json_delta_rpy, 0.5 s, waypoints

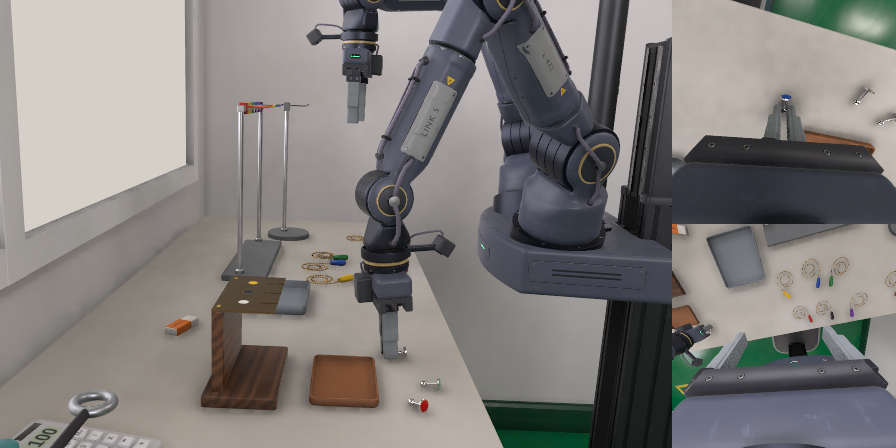R 438 80 334, 0 0 -100, 0 -100 0, 110. L 339 426 14, -9 -3 -100, -27 96 0, 8. Camera 313 1283 366, 13 -97 -20, -99 -14 4

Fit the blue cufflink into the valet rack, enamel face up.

{"right": {"position": {"x": 0.0, "y": -0.1, "z": 0.0}, "rotation": {"roll": 0.1, "pitch": -0.1, "yaw": 0.0}}, "left": {"position": {"x": 0.7, "y": 2.6, "z": 23.7}, "rotation": {"roll": -0.9, "pitch": 2.1, "yaw": 4.0}, "grip": 0.00}}
